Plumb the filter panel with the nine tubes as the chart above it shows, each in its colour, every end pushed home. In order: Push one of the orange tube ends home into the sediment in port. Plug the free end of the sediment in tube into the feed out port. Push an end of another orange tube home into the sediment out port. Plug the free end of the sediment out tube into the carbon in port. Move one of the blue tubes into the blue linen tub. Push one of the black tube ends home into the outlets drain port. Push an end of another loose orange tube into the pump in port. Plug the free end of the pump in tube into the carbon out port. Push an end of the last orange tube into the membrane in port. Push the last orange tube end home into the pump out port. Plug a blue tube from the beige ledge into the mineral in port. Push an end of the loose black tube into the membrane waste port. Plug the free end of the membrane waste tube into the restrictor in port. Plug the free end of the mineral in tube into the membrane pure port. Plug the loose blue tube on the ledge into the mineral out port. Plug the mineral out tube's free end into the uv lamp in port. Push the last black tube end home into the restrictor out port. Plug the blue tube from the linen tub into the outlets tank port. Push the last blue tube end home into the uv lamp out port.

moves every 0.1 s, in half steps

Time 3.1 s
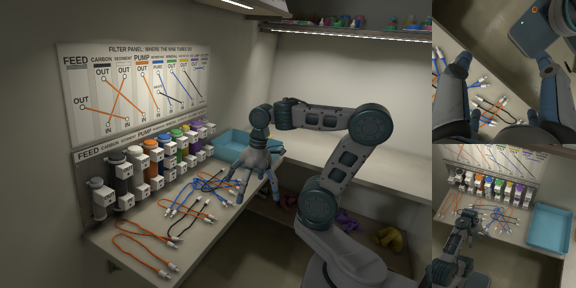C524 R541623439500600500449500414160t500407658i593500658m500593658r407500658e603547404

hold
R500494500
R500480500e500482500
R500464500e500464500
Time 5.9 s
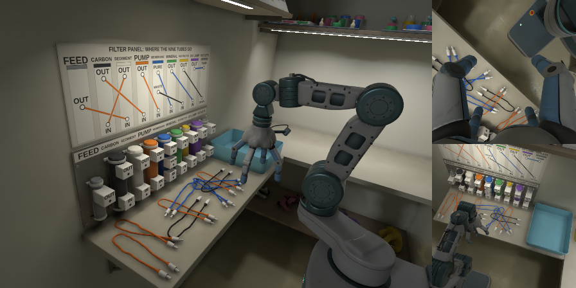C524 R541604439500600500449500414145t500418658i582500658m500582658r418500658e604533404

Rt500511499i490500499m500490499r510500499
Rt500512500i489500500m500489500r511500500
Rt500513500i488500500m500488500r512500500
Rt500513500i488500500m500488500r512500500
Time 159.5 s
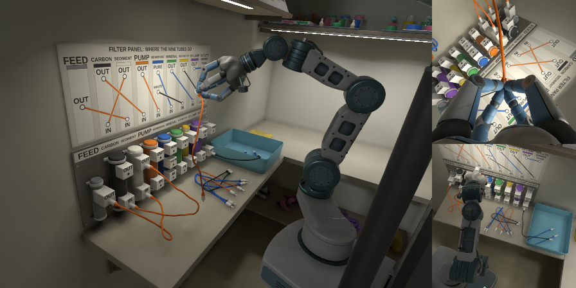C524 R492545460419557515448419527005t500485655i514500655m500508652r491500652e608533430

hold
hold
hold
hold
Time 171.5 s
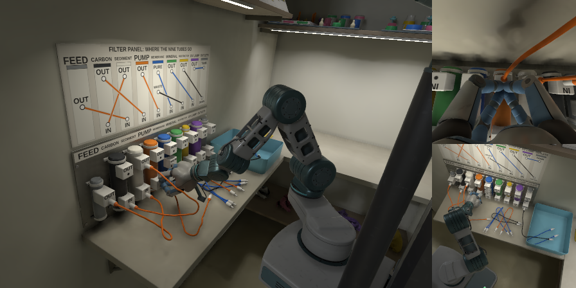C524 R463633454426553541433442453009t500484655i513500654m500513654r487500654e552543426

R526480492494502498500t500491504i511500504m500511504
R531482496490506497500t500497501i505500502m500504502r495500502
R536490503481514492500t500508496i489500495m500489495r510500495
R539500508473522489500t500503500i497500500m500498500r502500500
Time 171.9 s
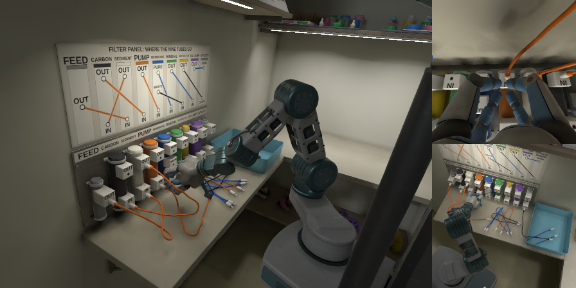C524 R470630454431560540428441464014t500483656i516500655m500516655r484500655e560539427

R540506514466528489500t500512494i482500490m500482490r519500490
R542510518464532487500t500498502i504500503m500504503r497500503
R544512519465532486500t500508496i487500493m500487493r513500493
R543512516468534485500t500494503i508500504m500507504r492500504
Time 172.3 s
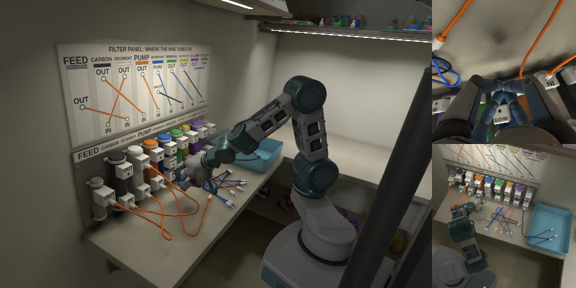C524 R480633457446575537418443497005t500487654i511500654m500511654r489500654e566536431

R542510518471536485500t500496502i506500503r494500503
R542510518471538485500t500495503
R542512518474538485500
R542512518475540483500
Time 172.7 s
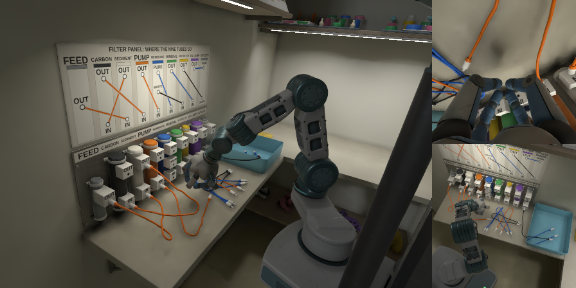C524 R489636461465587534417454531017t500482658i518500657m500518657r483500657e569535434

R542512518478540483500
R544512519481542482500r499500500
R542512518484542482500
R541512516485544483500
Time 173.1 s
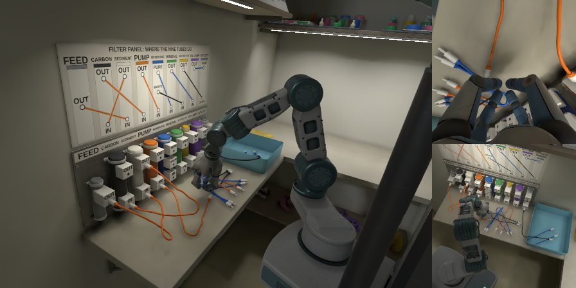C524 R499638464486595528427471561017t500482658i518500657m500518657r482500657e567536436

R541514516488542483500
R538512517491538483500
R529508512494530485500
R519504508497520490500
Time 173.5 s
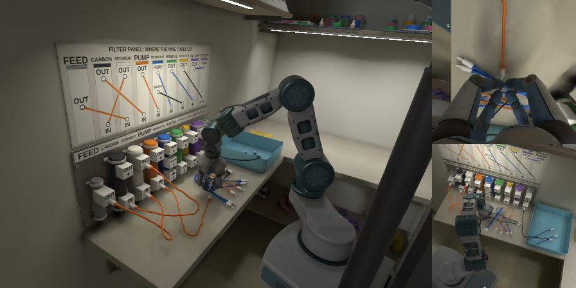C524 R507641467503597524442482580017t500482658i518500657m500518657r482500657e562537438

hold
R502502501
R500502500500500500500
hold
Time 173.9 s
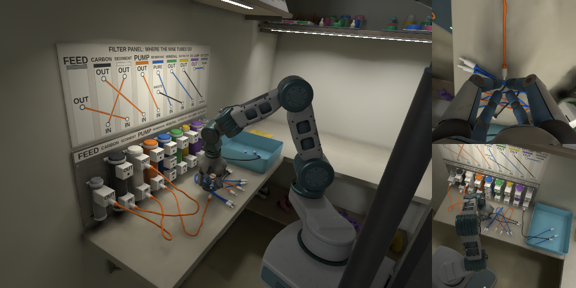C524 R507641467505597524444483581017t500482658i518500657m500518657r482500657e562538438

hold
hold
hold
R498508496506500499500t500498500i503500500m500503500r498500500
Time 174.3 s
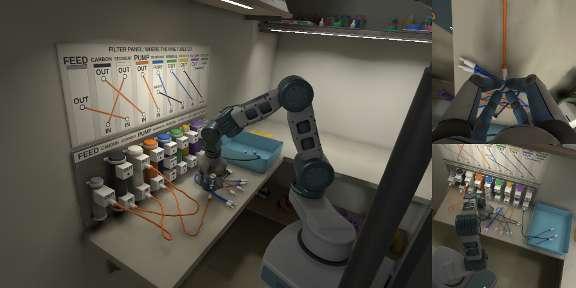C524 R507641467505597524444483581017t500482658i518500657m500518657r482500657e562537438

R498518493514500498500
R496528489522500494500t500498500m500502500
R496534489525498494500
R497536490521498496500
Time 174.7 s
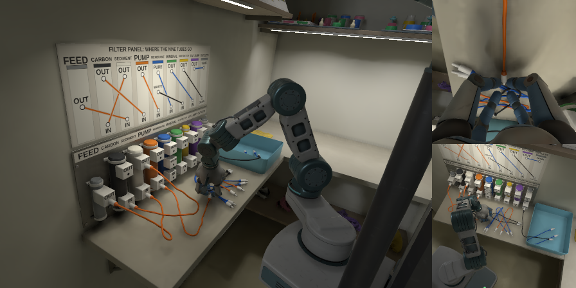C524 R507647465508592538442473577022t500480658i521500657m500521657r480500657e555540434

R499534494511498499500
R501524498506500499500
R501514498
hold
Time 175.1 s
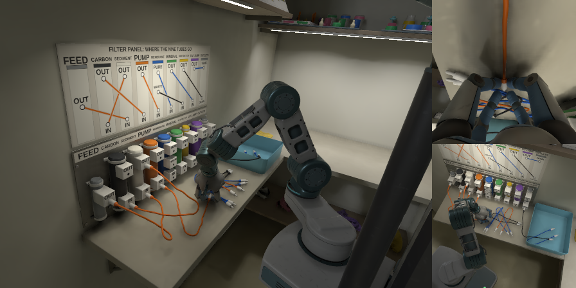C524 R507651465508590542442470576021t500480657i520500657m500521657r480500657e550542431

hold
Ri501500501m500495500r505500500
Rt500513493i481500490m500479489r520500489
Rt500526484i462500474m500462473r538500473
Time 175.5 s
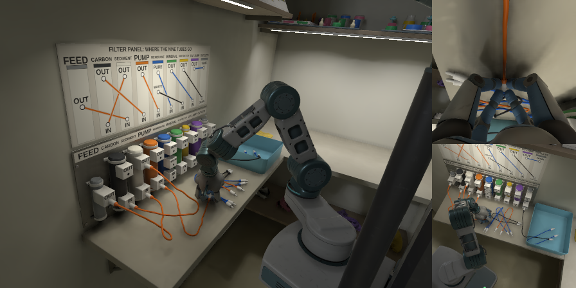C524 R507652465508590542442470576008t500483656i518500656m500510654r490500653e550542431

Rt500534474i452500456m500456457r544500457
Rt500532476i454500458m500462463r538500463
Rt500530478i457500460r537500465
R499502502m500463465
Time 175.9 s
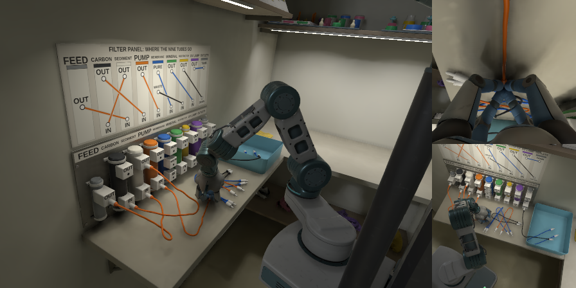C524 R507651465508591542442470576003t500486654i514500654m500508652r492500652e550542431

hold
hold
R499498502
R500488500
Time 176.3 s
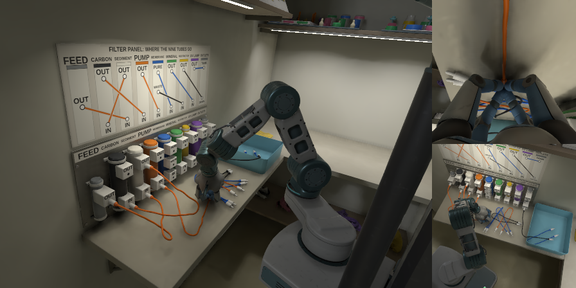C524 R507651465508591542442470576003t500486654i514500654m500508652r492500652e550542431

R498464499
R498440496t500526482i461500467m500468472r532500472
R498412493499500502500t500522486i467500475m500473479r527500479
R497390488t500517490i473500482m500480486r520500486
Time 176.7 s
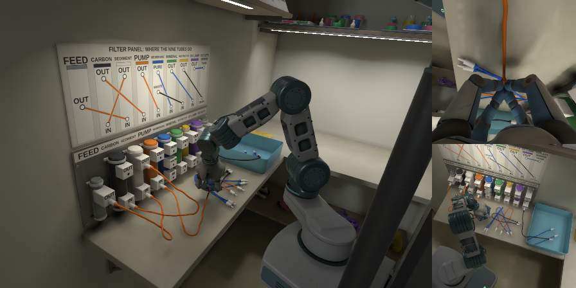C524 R506636464507591541442470576004t500485654i515500654m500508652r492500652e557538431

R496376482t500519488i470500478m500476482r524500482
R496374479500500500500t500523485i466500473m500472477r528500477
R493376477500498500500t500526482i462500468m500468472r532500472
R488384470498492499500t500529479i458500463m500464467r536500467
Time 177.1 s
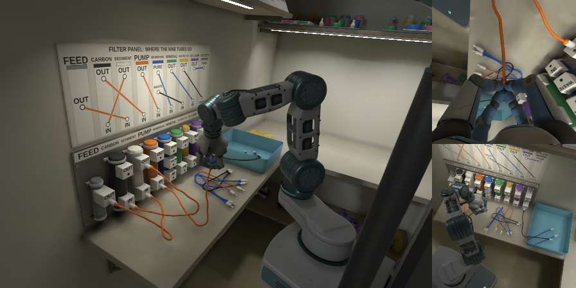C524 R505610459505591540441470575004t500485654i515500654m500508652r492500652e565533430

R475414448494474498500t500530477i457500460m500463464r537500464
R461446427492456497500
R448472407494438495500
R438492394494424495500
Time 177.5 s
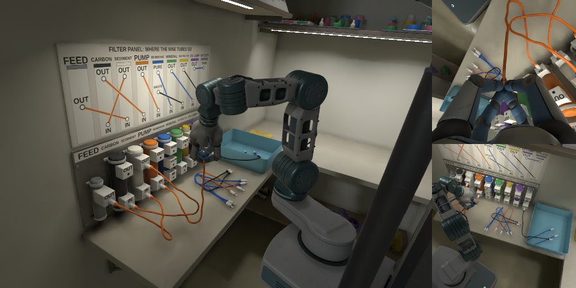C524 R496599442493593535417475550004t500485654i515500654m500508652r492500652e564532426

R435500388495418496500
R436500390498418499500
R433502394502422501500
R427504405504428505500
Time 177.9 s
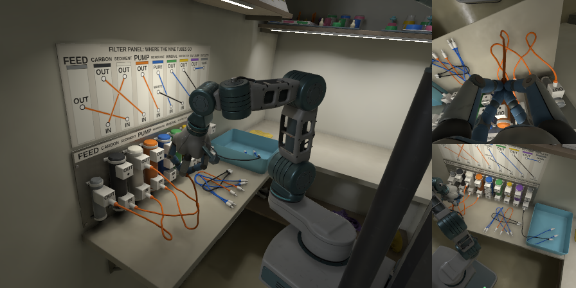C524 R481600420476593527403476496004t500485654i515500654m500508652r492500652e561532423

R414510438504446505500
R401516474501466506500
R391524506499482504500
R392524525499494504500e425528490
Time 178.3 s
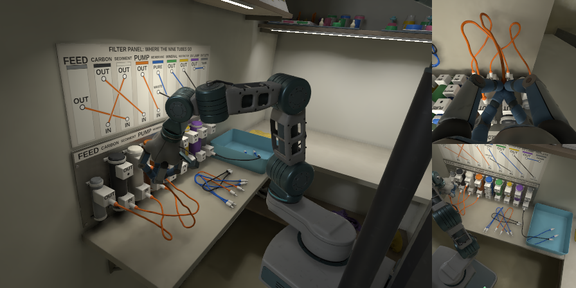C524 R460604415469592522407474474003t500485654i515500654m500508652r492500652e550534418

R410518531e432532496
R434512530499500504500e452524500
R458506521e473512502
R476502514
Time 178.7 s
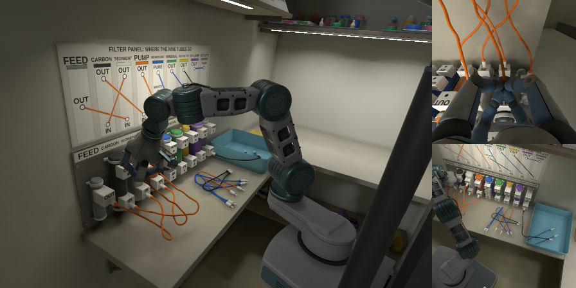C524 R448606420467592521407473474003t500485654i515500654m500508652r492500652e538539417

R488500509t500528479i459500463m500465467r535500467
R494500505t500524484i464500471m500470475r529500475
Rt500519488i470500478m500476482r523500482
Rt500514493i477500486m500483489r517500489
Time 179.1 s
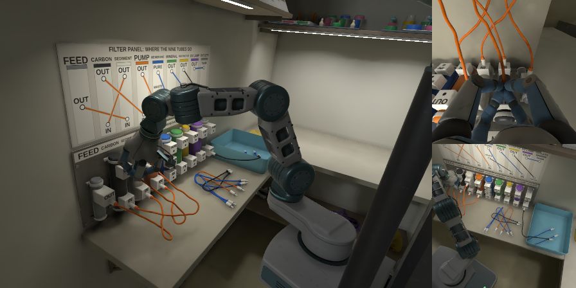C524 R446606421467592521407472474004t500485654i515500655m500509652r492500652e537540417

Rt500512494i480500488m500486491r514500491
hold
Rt500513493i479500487m500484490r516500490
R499498502t500514492i477500485m500483488r517500488
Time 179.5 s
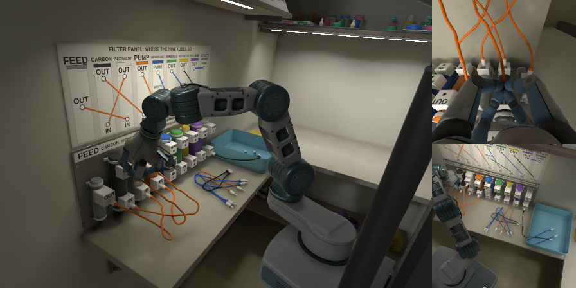C524 R446606421467592521407472474005t500485655i515500655m500509653r491500653e537540417

R498498503498500499500m500482488r518500488
R496498505
R494498505498500499500
R491498505
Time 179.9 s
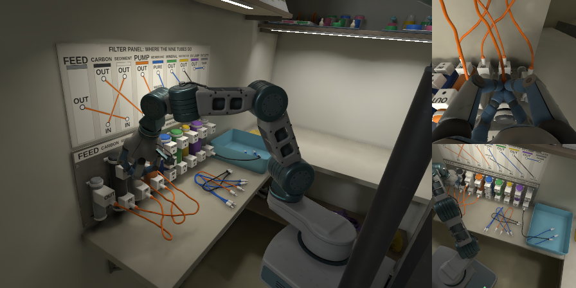C524 R445605422467592520407473475005t500485655i515500655m500509653r491500652e536540417

R489500507
R489500507
R492498507
R494498505t500516491i474500483m500480486r520500486
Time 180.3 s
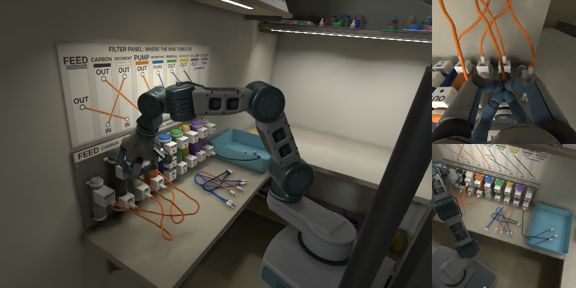C524 R444605422468592520407473474005t500485655i515500655m500509653r491500652e534541417

Rt500520488i469500478m500475481r525500481
R496500505t500523485i465500473m500471476r529500476
Rt500526482i461500468m500467471r533500472
Rt500529478i458500462m500464466r536500466
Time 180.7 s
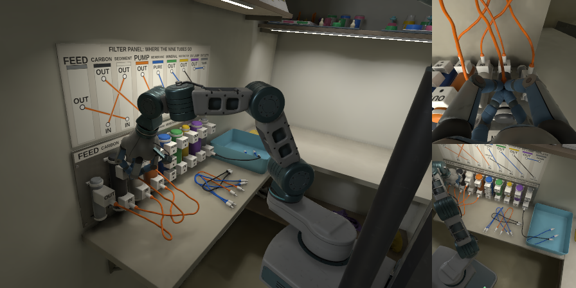C524 R444605422468592520407473474004t500485655i515500655m500508652r492500652e534541417

R496500505500502503500t500530477i456500459m500463464r537500464
R496500505507502513500
R498500503514500524500
R498498503518500532500
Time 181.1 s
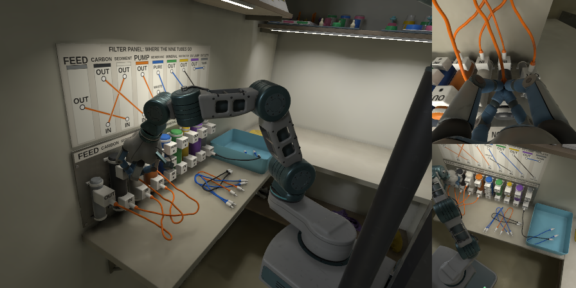C524 R443606423458587526410465472003t500486654i515500655m500508652r492500652e538540417

R499498502518500532500
R499496504518502532500
R496498505518502532500
R495498506519500535500
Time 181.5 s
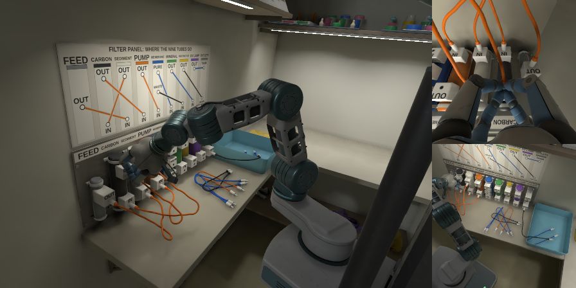C524 R444606422441572536420450467004t500485654i515500655m500508652r492500652e545538416

R494498508519500535500
R494498508517502534500
R493498509518502532500
R493500509520502533500
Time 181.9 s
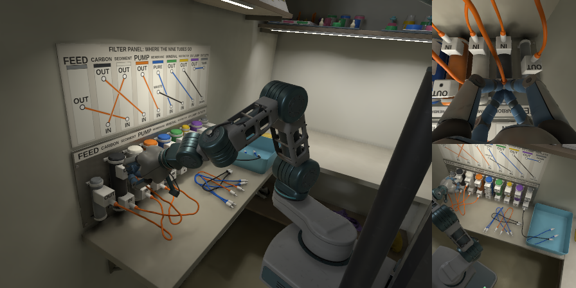C524 R444606422427552544432439460004t500485655i515500655m500508652r492500652e547539413

R491500511518502532500
R485498516511500521500
R478494521504500508500
R475494526498502499500
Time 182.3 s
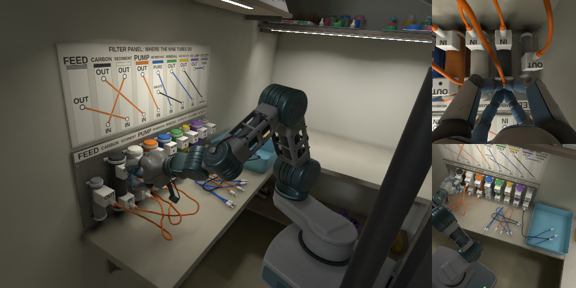C524 R444605422423543546438435456004t500485654i516500655m500508652r492500652e546540410

R472494526495502496500
R477498523495502494500
R482498519495502494500
R488500516498502496500
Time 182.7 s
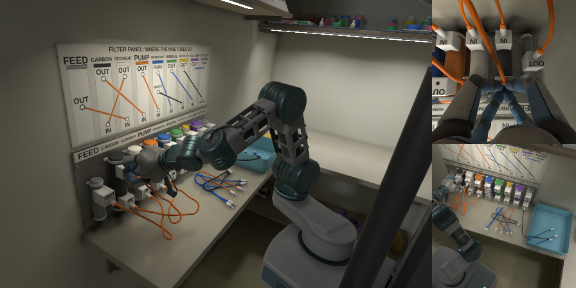C524 R442605423426550544433438459003t500485654i516500655m500508652r492500652e546539412

R488500516
hold
hold
R491500511
